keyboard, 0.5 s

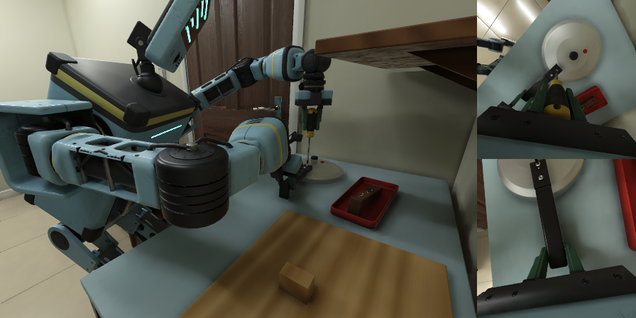R 146 308 616, 29 88 37, 78 0 -62, 32. L 249 149 743, -1 100 -1, 100 0 -8, 33. Base. Camera 349, -1 33 94, 100 3 0

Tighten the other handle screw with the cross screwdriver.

R> x32 L> f8 q3 x33
